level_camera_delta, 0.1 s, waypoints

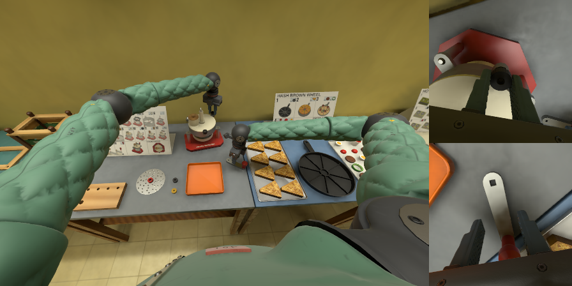R 124 679 486, 0 100 0, 52 0 86, 45. L -13 563 776, 0 100 0, 91 0 -42, 26. Base. Head -14 47. Camera 737, 0 74 67, 100 0 0

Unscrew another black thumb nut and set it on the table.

R500500500499500500500 L502500499500477499475 B500500500
